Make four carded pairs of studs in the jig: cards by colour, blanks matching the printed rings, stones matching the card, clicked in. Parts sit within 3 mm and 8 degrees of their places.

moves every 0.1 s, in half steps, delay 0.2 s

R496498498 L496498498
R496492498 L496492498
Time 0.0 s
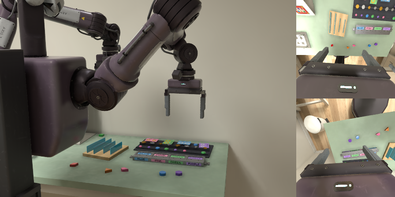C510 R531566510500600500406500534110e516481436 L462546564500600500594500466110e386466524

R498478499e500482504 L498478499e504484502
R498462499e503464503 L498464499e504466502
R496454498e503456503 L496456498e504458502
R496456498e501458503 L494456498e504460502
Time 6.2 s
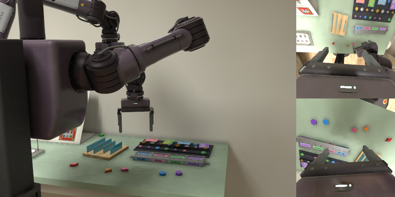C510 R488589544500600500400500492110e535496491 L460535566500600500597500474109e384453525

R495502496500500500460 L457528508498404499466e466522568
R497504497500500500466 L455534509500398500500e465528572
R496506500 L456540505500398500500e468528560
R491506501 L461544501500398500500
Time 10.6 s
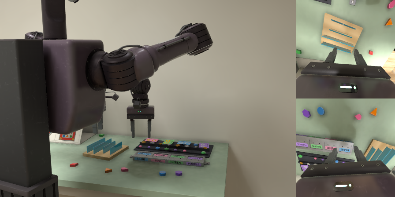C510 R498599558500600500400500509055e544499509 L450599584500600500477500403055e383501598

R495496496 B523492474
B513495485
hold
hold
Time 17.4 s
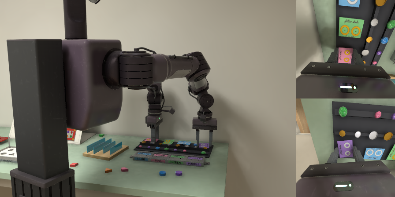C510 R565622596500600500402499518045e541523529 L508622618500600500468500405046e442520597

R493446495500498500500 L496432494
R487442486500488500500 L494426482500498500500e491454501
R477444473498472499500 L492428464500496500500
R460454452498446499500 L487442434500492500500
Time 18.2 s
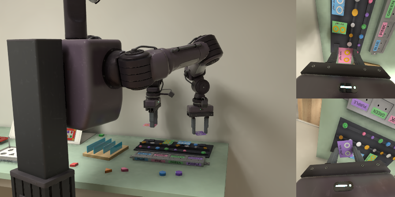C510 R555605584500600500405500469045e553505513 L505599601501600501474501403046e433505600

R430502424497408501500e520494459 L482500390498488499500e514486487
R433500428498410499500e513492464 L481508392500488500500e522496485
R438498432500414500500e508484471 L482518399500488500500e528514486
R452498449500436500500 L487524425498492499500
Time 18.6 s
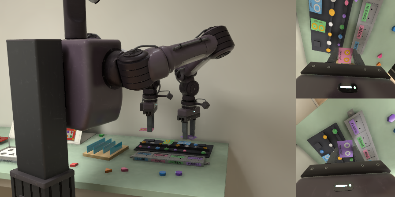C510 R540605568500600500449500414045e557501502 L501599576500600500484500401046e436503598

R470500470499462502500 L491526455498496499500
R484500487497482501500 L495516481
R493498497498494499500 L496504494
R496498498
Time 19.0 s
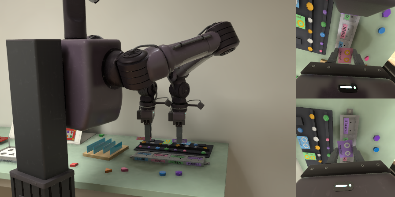C510 R531605558500600500489500401045e558499499 L499604562501600500489500401046e440507596

hold
L498498499500498500500 B500500499
B498499489
L498500499500500500500 B494498472
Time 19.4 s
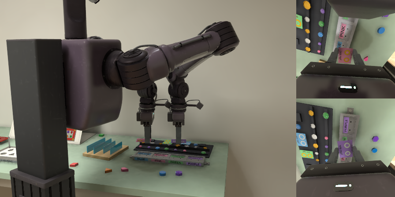C510 R531604558500600500490500400045e558499499 L499604561501600500489500401046e440507596

L497498497 B491497456
R498498495502500501500 B490497449
B491497453
B493498467
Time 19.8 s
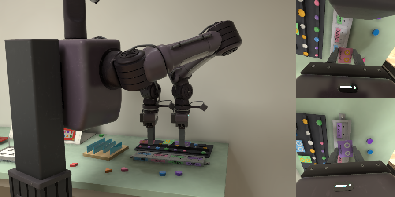C510 R535605549500600499482499402045e557499487 L503605555500600500482500402046e447507593

B497499486
hold
hold
R498498499
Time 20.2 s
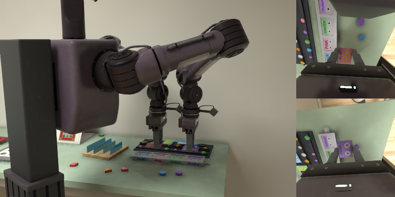C510 R539604534500600500472500404045e555499472 L509604543500600500472500404046e457507589

hold
hold
hold
hold
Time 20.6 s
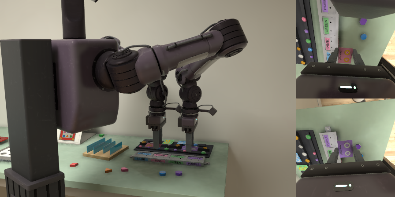C510 R539605535500600500472500404045e556499472 L509604544500600500472500404046e457507589

hold
L497500501
R497500501 L497500501
R502504510501500503500 L502504510499500497500
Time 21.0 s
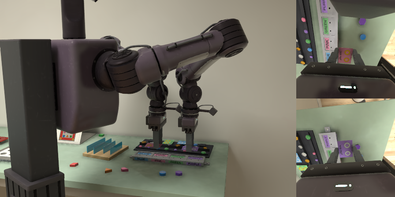C510 R539604535500600500472500404045e556499472 L509604544500600500472500404046e457507589

R508512521501500507500 L508512521497500497500
R513522536501500513500 L513522536496502494500
R517530546502498516500 L517530546495502491500
R518534549501498518500 L518536549493502491500
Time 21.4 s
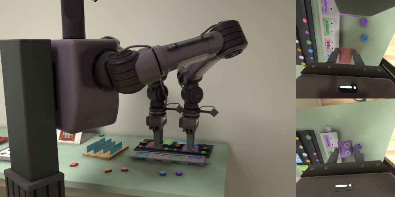C510 R541607538496600501472499404045e556502475 L510607547502600498472499404046e455509591

R517534546501500518500 L519538547493502491500
R514534539502500512500 L515536537496500494500
R510530526501500507500 L509530525498500495500
R503522512502500505500 L503522512
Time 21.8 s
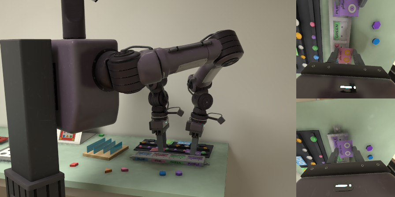C510 R545615549482598501473496404045e555509483 L515615558508599494471496405046e451515596

R499514502 L499514502
hold
L498500499
hold
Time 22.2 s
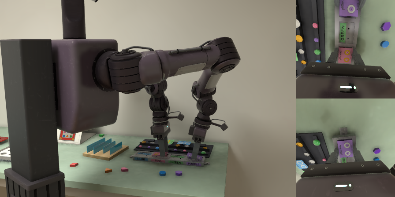C510 R547619551479598502474496404045e555512485 L516620560510599493470496405046e450517596

hold
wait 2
R497500501
hold
R497498501
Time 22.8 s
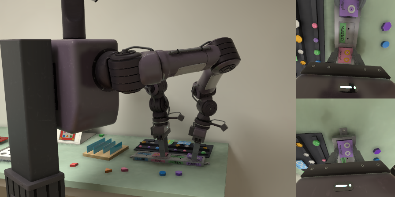C510 R547620552479598502474496404045e555512485 L516620560510599493470496405046e450517596

hold
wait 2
R498500499 L496500500e503496497
R498502499 L496502500
R499504497 L497504501
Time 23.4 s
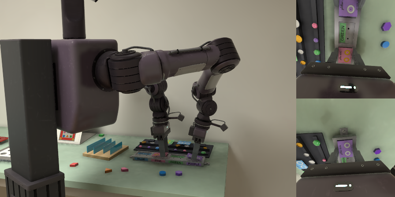C510 R547620552479598502474496404045e555512485 L516620560510599493470496405046e450517596

hold
R500500500 L497500501
hold
R499498502 L497498503
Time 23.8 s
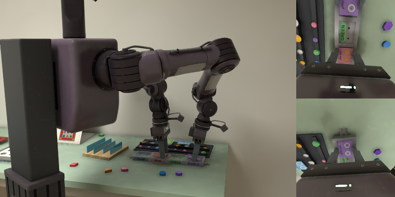C510 R547620552479598502474496404045e555512486 L516621560510599493470496405046e451517596

R499498502498500499507 L495498502500500500506
hold
R499498502
L497500503
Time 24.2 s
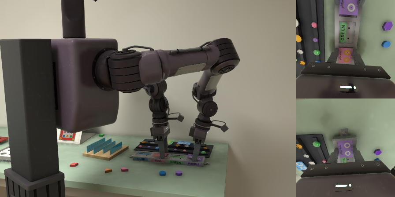C510 R547620552479598501474495404045e554512487 L516620560510599493470496405046e450517596

hold
hold
hold
R499488497501500498500 L498488499
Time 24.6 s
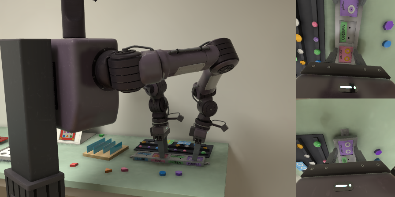C510 R547620552480598501474496404052e554512487 L516621561510599493470496405052e450517596

R499478497500500496500 L496478500500500500503
R500464500499500491500 L496464500503500503500
R502454501500500485500 L493454506505506509500
R501450503498500480500 L492450523507522509500
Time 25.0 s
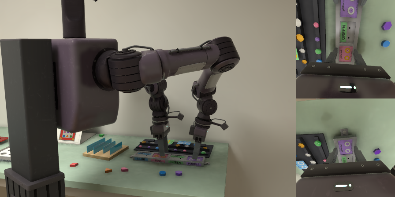C510 R548617552482598501474496404052e554509485 L516617561509599493471496404052e450514596

R499452508496502479500 L494452543509540508500
R489462515499502482500 L498462566508562506500e502452486
R481474518499502487500 L503474584505580504500e499456487
R477486518499504493500 L507486590504586502500e500470489
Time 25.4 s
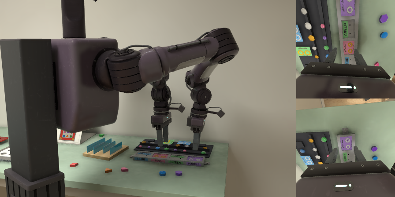C510 R548608553495600500473499404052e553504486 L515608566503600498455499411055e450507595

R473494521 L510494589503588499500
R471500522500502500500 L513498586501588498500e506500496
R467500525500502500500 L517498581500588500500e511524500
R467500527500504500500 L517500577502586501500e513536501
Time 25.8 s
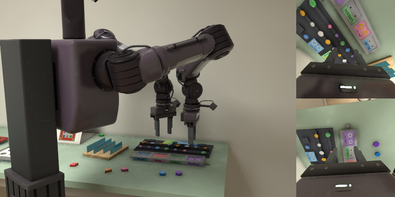C510 R543605558501600500470500404052e550502492 L517605588501600500407500462055e450499593

R469498526 L512500568503578499500e514530497
R477498523500502500500 L508498547501560498500e515526496
R484498517 L508498523501538498500e513522495
R490500509 L504500506500518500500e511516494
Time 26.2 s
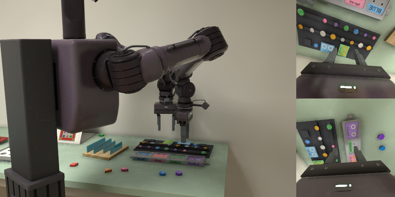C510 R537605564501600500468500405052e547503498 L521605604500600500402500522055e452505593

L500498500
hold
R499498497
hold
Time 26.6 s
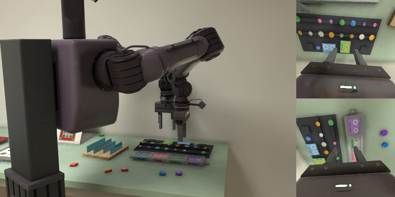C510 R535605566501600499468500405052e546504499 L522605606500600499406501534055e452506593

hold
hold
R499498497
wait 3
L496506498
L496516498
L496528498
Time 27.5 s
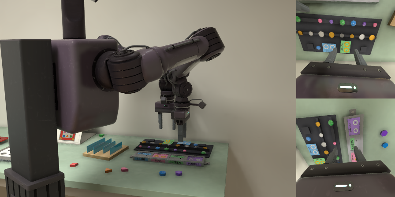C510 R535605566501600500468500405052e546503499 L522605606500600499406501534055e452507593

L499536497
L499542497
L497544497
L496542498e510542498
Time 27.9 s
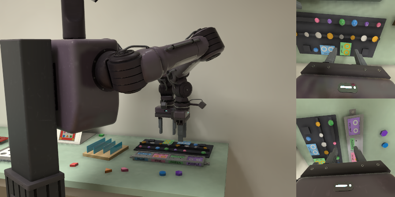C510 R535605566501600500468500405052e546503499 L522613606500600499406500534055e454512592

L496538498e509544495
L496528498
L498518499
hold
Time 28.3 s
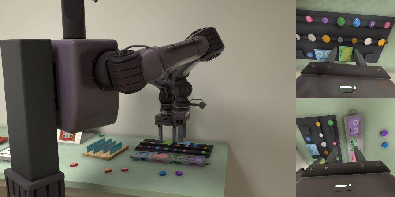C510 R535605566501600500468500405052e546503499 L522622606500600499406500534055e455519592

L497500497
hold
hold
L498498499503500499489
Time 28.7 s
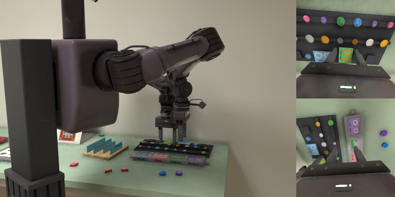C510 R535605566501600500468500405052e546503499 L522623606500600499406501534055e455520592

hold
L496498498500500500500
hold
hold
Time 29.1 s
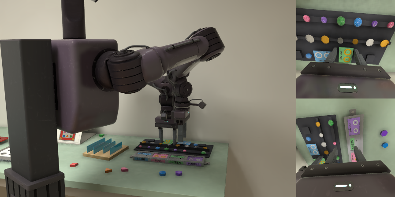C510 R535605566501600500468500405052e546503499 L522623606501600500406501534055e455519592

hold
hold
L496488498500500500497
L496476498
R499498497 L497458497500498500500
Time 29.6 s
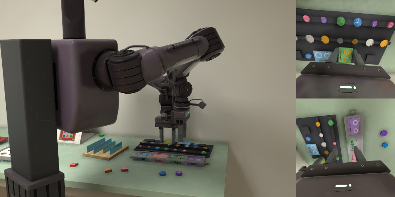C510 R535605566501600500468500405052e546503499 L522623606500600500406500534046e455519592

R499498493 L497446492500494500500
R502498479500498500500 L495442472500478500500
R506498461500496500500 L492444447500456500500
R511498439500496500500 L490456422500434500500
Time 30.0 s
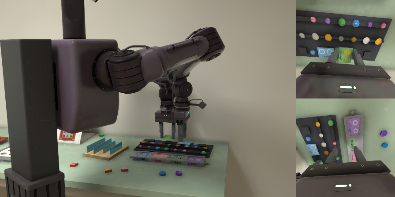C510 R535605565501600499468500405052e547503498 L522613605501600500405501530046e452513594

R513498423500494500500 L488470401499416502500
R514498417500492500500 L486486392499408502500e505514498
R515498419500492500500 L488496390500408500500e511520494
R514498421500494500500 L488500395500408500500e519512486
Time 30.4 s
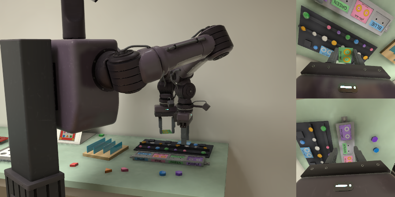C510 R538605551501600500472500404052e553502484 L520605586500600500403500476046e450512596

R512500422500494500500 L488500397498410499500e525496478
R511498424500492500500e509496432 L489498399498412499500e530480470
R512498427499492502500e509504434 L486498405497414501500e531470463
R508498445e508516447 L488498427500434500500e527474468
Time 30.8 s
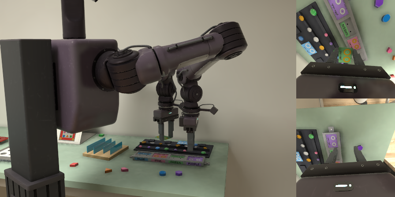C510 R541605536501600500477500403052e556501471 L518605566501600501434501425046e453513593

R504500465498498499500e505518467 L492500453500458500500e518484477
R502498486 L496500479498478499500e510492487
R497498497
L497498503
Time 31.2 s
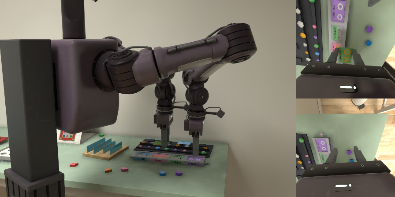C510 R544605523500600500481500402052e558503458 L517605548500600501479501402046e459507586

hold
hold
hold
hold
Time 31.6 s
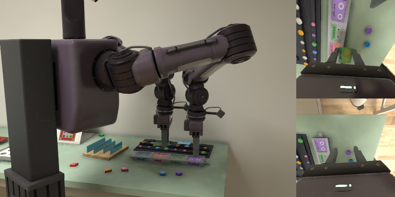C510 R544604523500600500481500402052e558503458 L516605549501600500481500402046e459507586

L497498501
hold
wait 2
B501499496
B503494484
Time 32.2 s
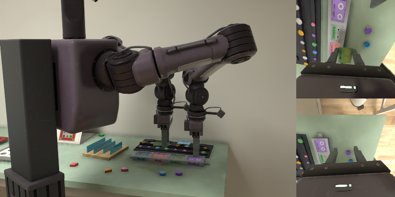C510 R544604523500600500481500402052e558503458 L517605549501600500481500402046e459507586

B506489470
B507487466
B505491476
hold
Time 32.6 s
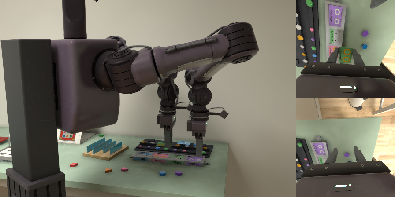C510 R549604515501600499475499403052e559503447 L523604543501600500475500403046e470507583

hold
hold
hold
hold
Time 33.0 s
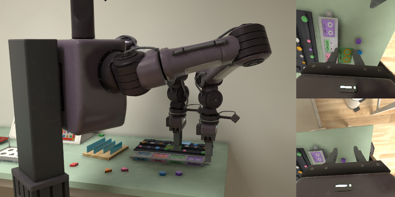C510 R552604511500600500472500404052e560503446 L527604539501600500472500404046e472507583

hold
R501500498
hold
hold
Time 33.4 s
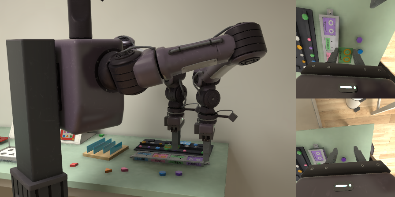C510 R552605511500600500472500404052e560503445 L527605539500600500472500404046e473507582

hold
L502506510499500497500
L508514521497502497500
L512522533494502493500
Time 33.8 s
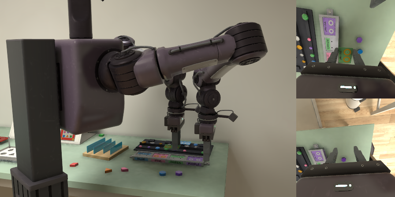C510 R552604511500600499472500404052e560503445 L527605540501600500472500404046e472507583

L515528541493502491500
L516534548493502491500
L517536546495502491500
L513536536497502492500
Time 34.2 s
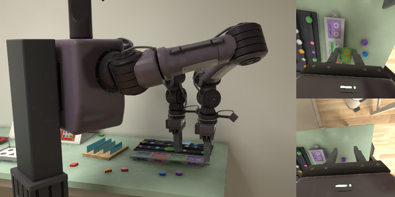C510 R552605511500600500472500404052e560503445 L530609546505600497471498404046e470510587

L509530525497500492500
L503522514
L498514504
L498506499
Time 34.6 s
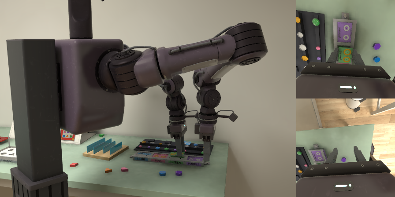C510 R552605511500600500472500404052e560503445 L534618555511599493470497405046e466516591

hold
L498498499
hold
hold
L496500498
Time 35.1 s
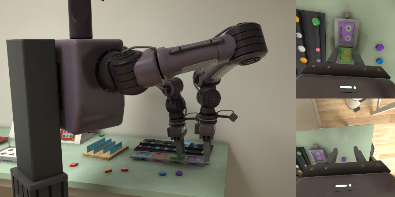C510 R552605511500600499472500404052e560503445 L534620555511599493470497405046e467517591

L496502500
L496504500
hold
L497500501
hold
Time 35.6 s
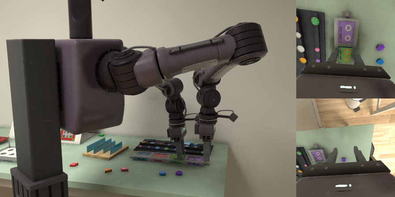C510 R552605511500600499472500404052e560503445 L533620555511599493470497405046e467517591

L495498502
L494498504500500500506e501494498
hold
hold
hold
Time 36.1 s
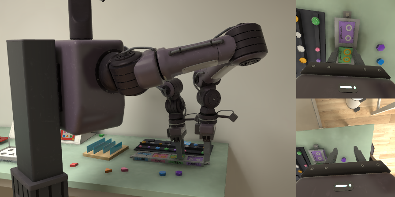C510 R552605511500600499472500404052e560504445 L534620555512599493470497405046e466516591

hold
hold
hold
hold
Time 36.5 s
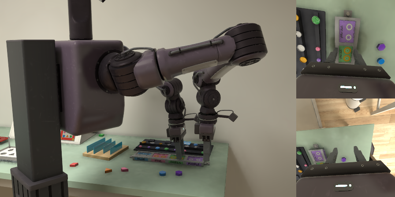C510 R552604511500600499472500404052e560504445 L533620556511599493470497405052e466516591

R498496499500500500503 L498486499
R498490499 L497470501501500503500
R496486500 L495452502504500506500
R494482504500504500500 L488438502506504507500
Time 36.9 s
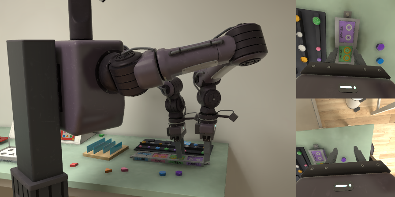C510 R552604511500600499472499404052e560503445 L533617556510599493470497405052e466515591

R485480511500512500500 L473432508507512509500
R472482520500522500500 L451436518507522509500
R459486530500534500500 L427450528508532508500e463448521
R450490540501544498500 L411466536506540507500e448452530
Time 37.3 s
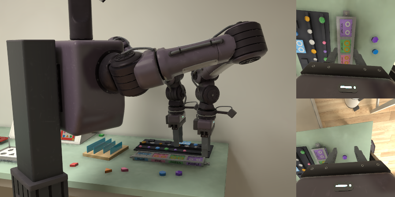C510 R549600513500600500464500407055e559502447 L528604558504600498461499408052e464505591

R446494544501548498500 L406482536503546503500
R445498542500548500500 L407496534501546503500
R448500541500546500500 L412500532500544500500
R454500537500542500500e493500558 L418500528500542500500
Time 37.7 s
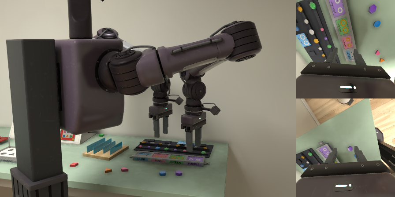C510 R538599523500600500434500425055e560502458 L508599566501600500433501426052e450497600

R465498526500532500500 L437498521500532500500
R478498517500520500500 L460498513500520500500
R489500506502510501500 L481500505
hold
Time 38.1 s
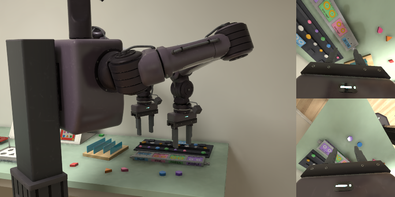C510 R530599529501600499417500444055e558502468 L494599571501600500417501444052e437496605

hold
hold
hold
B499498507
